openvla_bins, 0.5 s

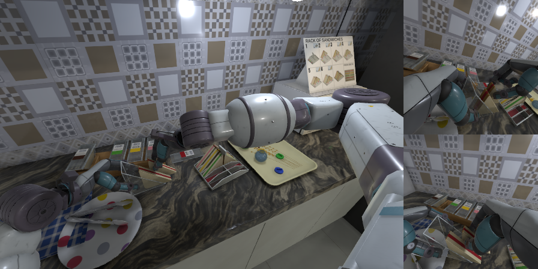R -166 100 584, -43 81 40, -34 -55 76, 6, tips 22 38 153, 24 75 154, 9 54 82. L -238 152 565, 72 34 60, 38 52 -76, 52, tips 22 -22 153, 30 -93 155, 6 -94 154. Base. Head -34 35. Camera 595, 0 -82 -57

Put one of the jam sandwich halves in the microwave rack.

169 86 117 125 122 128 0 128 128 128 128 128 128 128 129 126 128 128 128 128 128 128 79 128 128 128 128 128 128 128 128 128 128 128 128 128 128
